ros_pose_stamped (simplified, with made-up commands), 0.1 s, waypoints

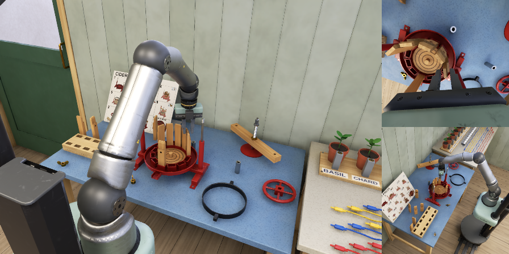R 608 16 196, 0 0 -100, 50 -87 0, 22. Base. Camera -349 -397 832, 79 33 -51, 40 -92 2
pose: {position: {x: 0.6081, y: 0.0163, z: 0.1963}, orientation: {x: 0.966, y: 0.258, z: 0.000, w: 0.001}}
gripper: {position: 0.0219}
base: {forward: 0.0000, left: 0.0000, turn_left: 0.000}

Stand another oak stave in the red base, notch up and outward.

pose: {position: {x: 0.6269, y: 0.0637, z: 0.2546}, orientation: {x: 0.964, y: 0.265, z: -0.001, w: -0.001}}
gripper: {position: 0.0339}
base: {forward: 0.0000, left: 0.0007, turn_left: 0.000}
